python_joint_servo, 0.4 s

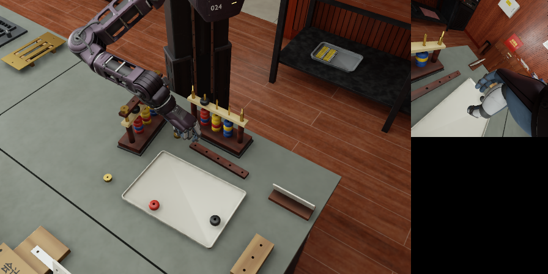R joints -1 65 -12 118 73 -56 -18, 396 -256 210, 0 0 -100, 71 70 0, 38, tips 13 14 105, 20 65 106, 6 65 106, -8 34 56, -18 33 50. Torso joints 820. Base. Camera 1113 -507 1061, -61 26 -75, 41 91 -1
arm.servo_j([-0.009, 1.134, -0.206, 2.057, 1.269, -0.975, -0.311])
arm.gripper.move(0.038)
arm.move_thumb(0.013, 0.014, 0.105)
arm.move_index(0.020, 0.065, 0.106)
arm.move_middle(0.006, 0.065, 0.106)
arm.move_ring(-0.008, 0.034, 0.056)
arm.move_little(-0.018, 0.033, 0.050)
torso.move(0.820)
base.move(0.000, 0.000, 0.000)

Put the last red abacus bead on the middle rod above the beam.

arm.servo_j([-0.011, 1.071, -0.208, 1.763, 1.300, -0.867, -0.454])
arm.move_index(0.020, 0.064, 0.106)
arm.move_ring(-0.008, 0.034, 0.055)
arm.move_little(-0.017, 0.033, 0.050)
